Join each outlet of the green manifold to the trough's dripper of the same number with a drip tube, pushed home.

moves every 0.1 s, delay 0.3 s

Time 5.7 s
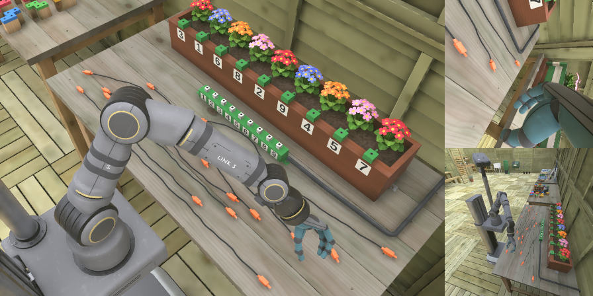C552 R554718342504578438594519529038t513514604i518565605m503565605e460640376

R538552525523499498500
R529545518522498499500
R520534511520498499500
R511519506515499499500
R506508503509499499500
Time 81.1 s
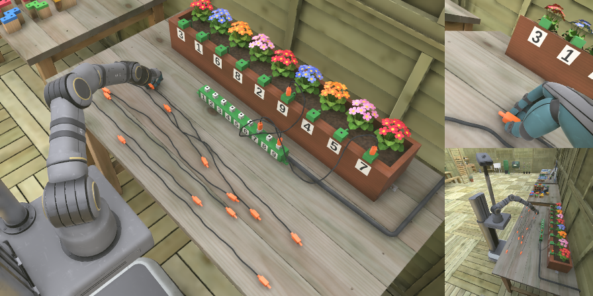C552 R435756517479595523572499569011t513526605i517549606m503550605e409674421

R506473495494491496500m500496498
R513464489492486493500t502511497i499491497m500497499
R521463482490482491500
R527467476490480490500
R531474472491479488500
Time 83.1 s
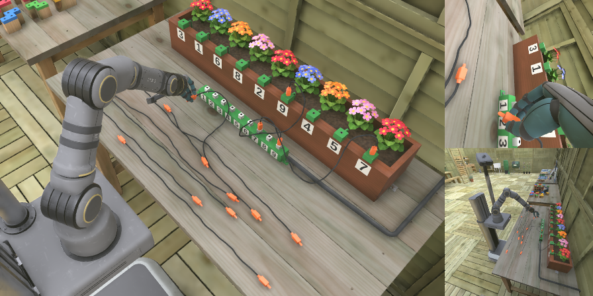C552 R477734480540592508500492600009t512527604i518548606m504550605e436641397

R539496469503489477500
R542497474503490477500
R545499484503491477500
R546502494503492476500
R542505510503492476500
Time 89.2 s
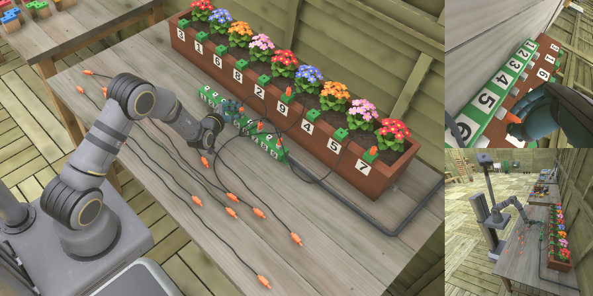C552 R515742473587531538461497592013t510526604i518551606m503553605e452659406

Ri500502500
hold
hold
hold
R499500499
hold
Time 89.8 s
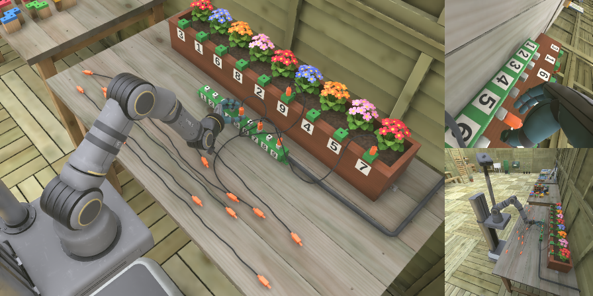C552 R515743473587531538461497592039t512514605i518565605m503565605e452660406

R495498498
R489496495
R480492489500501502500
R469487483500502505500
R464482476501504510500
R464479469501506515500
R473479462502509519500
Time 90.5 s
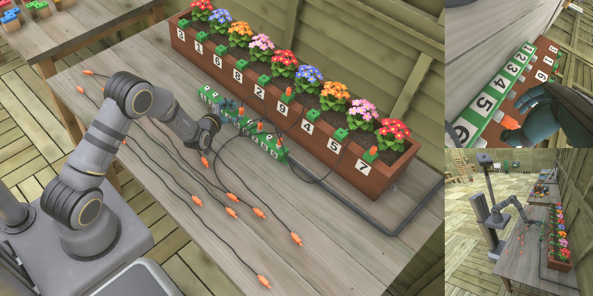C552 R512742472587531538461497592039t512514605i518565605m503565605e450657406

R486481455502510521500
R499486450501511522500
R510490448500512521500
R516494448500513521500
R521496448500514520500
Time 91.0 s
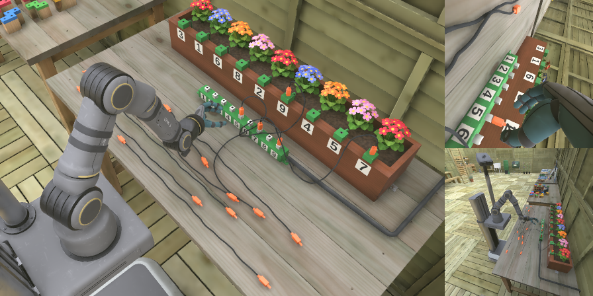C552 R499735459582548531471489595039t512514605i518565605m503565605e443643396

R524497449499515520500
R525498449499515520500
R526498450499516519500
R526499450499517518500
R526499450498518517500
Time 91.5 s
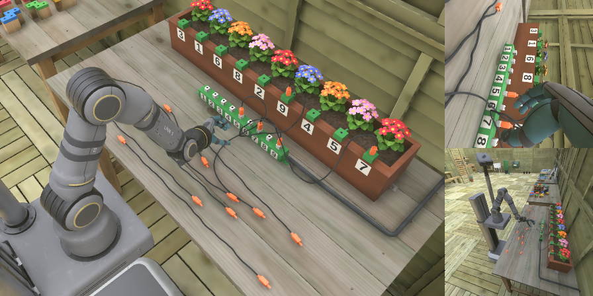C552 R505733438570570518492483598039t512514605i518565605m503565605e443636382

R526500450498519517500
R527501450499519516500
R527503450499520515500
R525508450499520514500
R524513451499521513500
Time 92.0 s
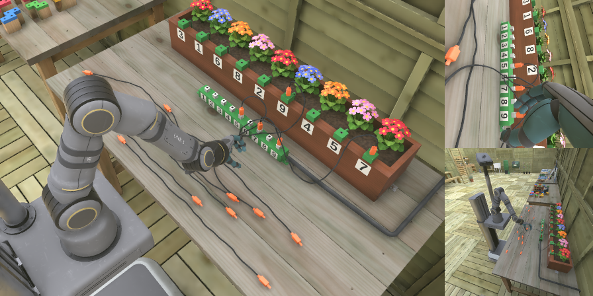C552 R513733420554584504516486598039t512514605i518565605m503565605e443633374

R521519454500521512500
R518527459500522512500
R514530468501522511500
R509527478501521509500
R505519487501517507500
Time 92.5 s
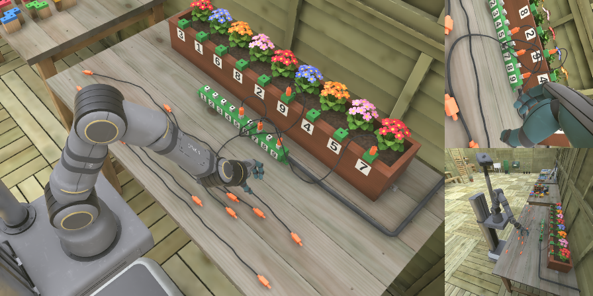C552 R523736400535593490544493590039t512514605i518565605m503565605e448635370

R502511494
hold
hold
hold
hold
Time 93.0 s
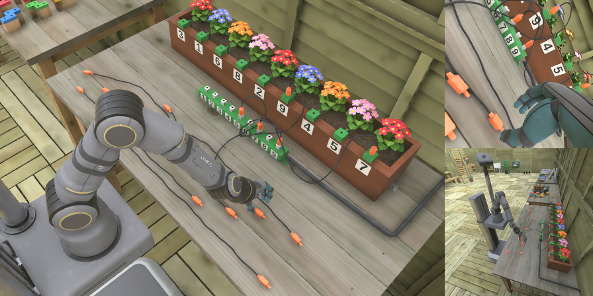C552 R527746389519597484567500574039t512514605i518565605m503565605e455639371

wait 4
R499507502t501506500i500495500m500495500
R499515503
R498521503500499500500t500506500i500495500m500495500
R499522502t500505500i500495500m500495500
R499520501t500504500i500495500m500495500
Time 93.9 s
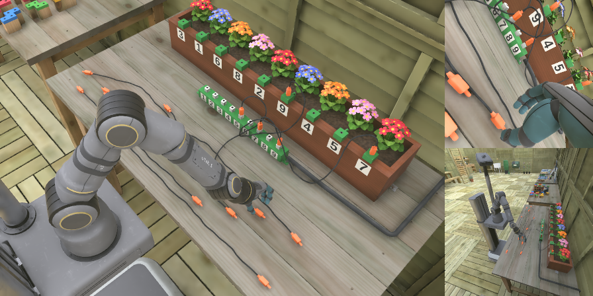C552 R527748389517597483569500573034t512516605i518563605m503563605e456639372

R500517501t500504500i500495500m500495500
R500511500t500505500i500495500m500495500
Ri500495500m500495500
Rt500505500i500495500m500495500
Rt500505500i500494500m500495500
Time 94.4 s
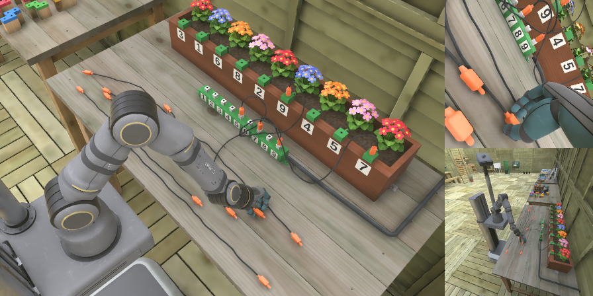C552 R527756390518597484568500573020t513523605i518555605m503556605e460644376

Rt500505500i500493500m500495500
Rt500500499i500492499m500499500
Ri500491499
Rt500506499i500494498m500497499
Rt501513497i499492497m500495498
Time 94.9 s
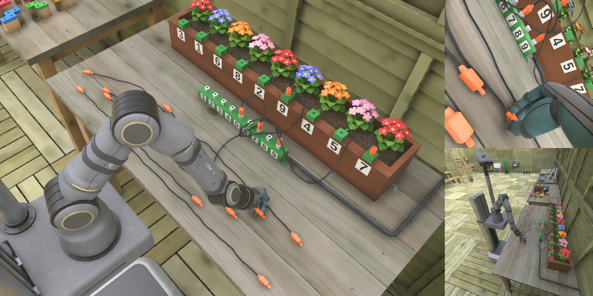C552 R527756390518597484568499574011t513528605i518552607m503550606e461644376

Rt502519494i499489495m500494497
R499500499500501501500t502520493i499487495m501494497
R500493499502502501500t502518493
R501482500506504501500
R503468503511507501500t501515495i499489496
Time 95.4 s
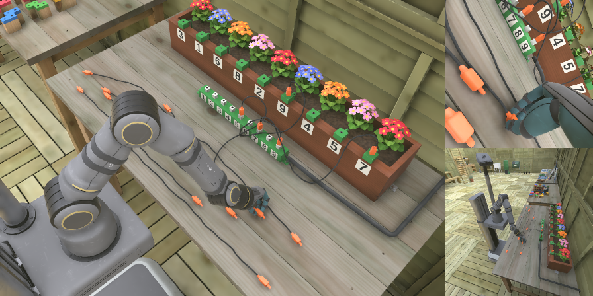C552 R527756390518597484568499573008t513528605i518550606m503549605e461644376

R505460506516510502500t501513496i499490497m500495498
R508456509519512502500
R510456513521513502500
R512457516521513502500
R513459519521513502500
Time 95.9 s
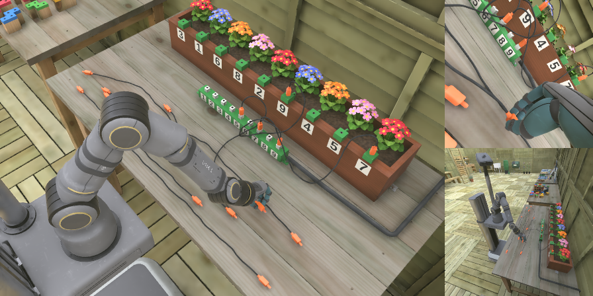C552 R527748391516598493573493568008t513529605i518549606m504549605e457640371

R515461521521513502500
R516462523522513502500
R516463524522513502500
R516464525522513503500
R517465525521513502500
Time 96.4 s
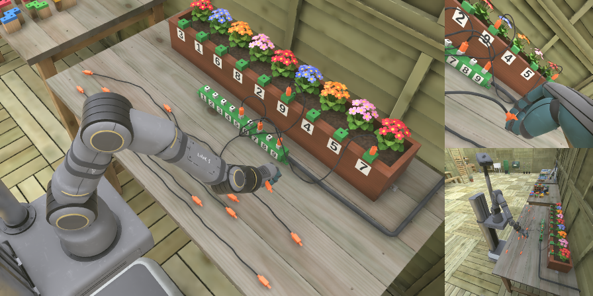C552 R532730399514597521585477548008t513528605i517549606m504549605e451636366

R518466525521514502500
R520467526521514502500
R523469526521514502500
R526472525521513502500
R530476524522513502500t501515495i500490496m500494498
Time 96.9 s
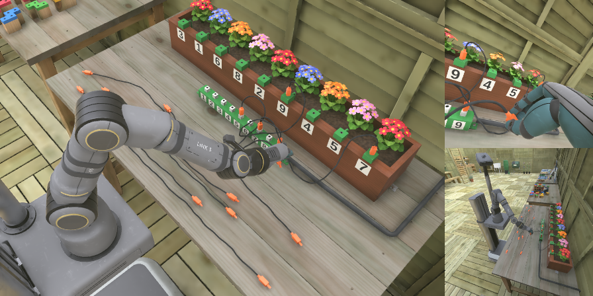C552 R539716410517587545592470523008t513528605i517549606m504549605e449634366

R534480523522513502500m500495498
R537485521521513502500t502516495i499489496m500494498
R540490519521514502500t502518494i499489496m500494497
R542495517521514502500t502519493i499488495m500493497
R544499515521514502500
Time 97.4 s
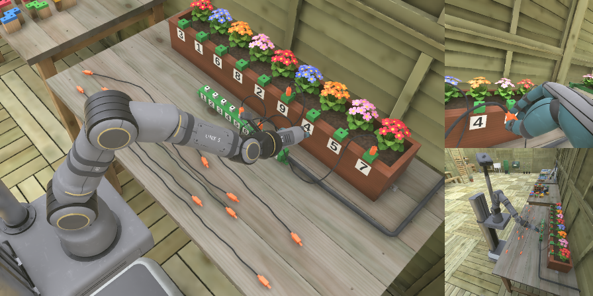C552 R549706419523573564595470500008t513528605i518549606m504549606e452636369

R545504513521514501500t502518493
R545507512521514501500
R544509510521514501500
R544510509521513502500
R539510508521513502500
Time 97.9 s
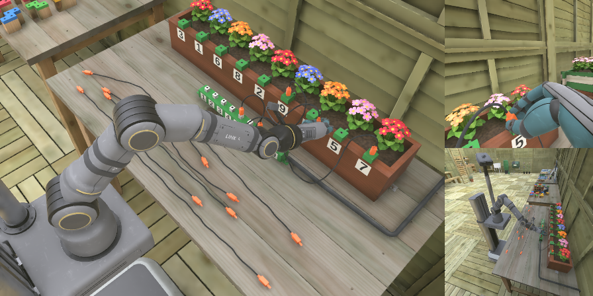C552 R567703428536552578593478472008t513529605i519549606m503549606e462645374

R531509506520513502500
R521506505516511501500
R511503503510507500500
Rt502513496i499492497m500495498
hold
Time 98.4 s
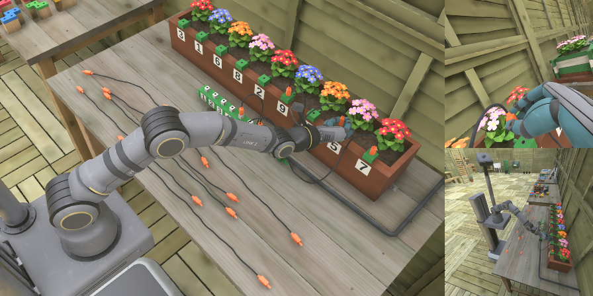C552 R583706432549530582587492451008t513529605i519549606m503549606e472659380

hold
Ri499491497
hold
R500504499500500501500
R500513499500501502500
R500519499500501503500
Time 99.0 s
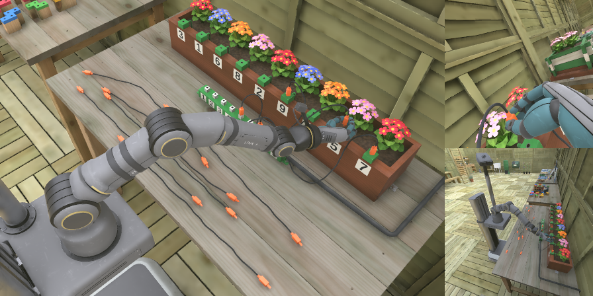C552 R585706432552525581585495447008t513528605i518549606m503549606e473662383

R500518500500501502500
R500515500
R500513500
R500510500
hold
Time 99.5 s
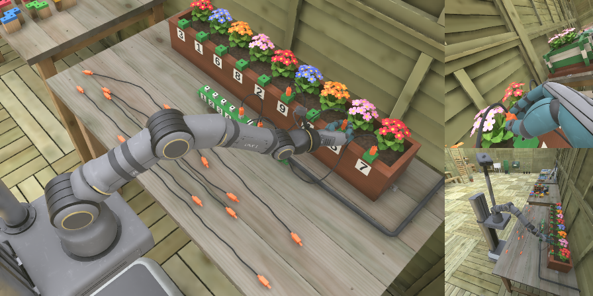C552 R585711432552526581584497446008t513528605i518549606m503549606e474664383

hold
Rt500515495i499489496m501495498
Rt500517494i499488495m501494497
Rt501518493i499487495
R500502500
